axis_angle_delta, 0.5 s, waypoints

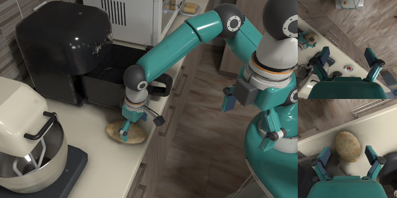R 541 -347 44, 3 -6 -100, 88 47 0, 96. L 438 -31 345, 0 0 -100, 0 100 0, 96. Camera 753 179 737, -32 -64 -70, -90 44 1

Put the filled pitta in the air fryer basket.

right position: 0.5 -0.6 -3.3; rotation: -0.31 -0.10 -0.94 2.7
left position: 0.0 0.0 0.0
